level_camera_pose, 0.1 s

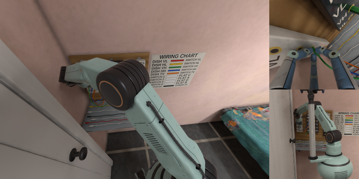R -336 425 525, -12 72 69, 12 70 -71, 9, tips 0 -12 146, 11 6 146, -12 5 146. Base. Head -25 43. Camera 1544, 0 69 73, 100 0 0
R416606381488572569512570429009t500500500i500500500m500500500 B500500500 E500500

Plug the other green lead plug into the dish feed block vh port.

R416606381489572569512570429012t500499500i501501501m499502500
